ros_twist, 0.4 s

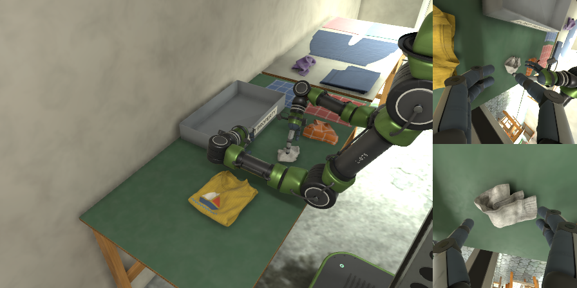R 506 -159 69, -2 14 -99, 20 -97 -14, 109, tips 0 -64 146, 12 62 147, -12 62 147. L 582 74 183, 2 -67 -74, -1 -74 67, 35, tips 0 27 146, 12 -26 146, -12 -25 147. Base. Camera 53 947 1004, 49 -61 -62, -80 -59 -4

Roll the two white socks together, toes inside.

right_twist: {linear: {x: 0.002, y: 0.009, z: 0.041}, angular: {x: -0.11, y: -0.05, z: -0.53}}
right_gripper: {position: 0.110}
right_thumb: {thumb_x: 0.000, thumb_y: 0.000, thumb_z: 0.000}
right_index: {index_x: 0.000, index_y: 0.000, index_z: 0.000}
right_middle: {middle_x: 0.000, middle_y: 0.000, middle_z: 0.000}
left_twist: {linear: {x: 0.000, y: 0.000, z: 0.000}, angular: {x: 0.00, y: 0.00, z: 0.00}}
left_gripper: {position: 0.035}
left_thumb: {thumb_x: 0.000, thumb_y: 0.000, thumb_z: 0.000}
left_index: {index_x: 0.000, index_y: 0.000, index_z: 0.000}
left_middle: {middle_x: 0.000, middle_y: 0.000, middle_z: 0.000}
cmd_vel: {linear: {x: 0.000, y: 0.000}, angular: {z: 0.000}}
